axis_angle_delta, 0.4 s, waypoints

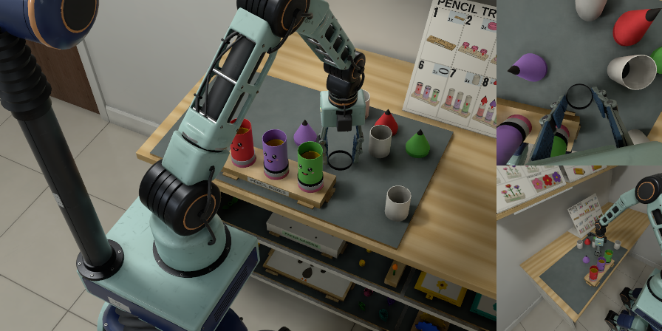R 488 -102 39, 0 0 -100, 50 -86 0, 58. Base. Camera -486 -511 1189, 55 38 -74, 50 -86 -8

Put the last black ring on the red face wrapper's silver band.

position: -0.9 1.7 10.4; rotation: -0.01 0.01 1.00 5.0; gripper: 5.4
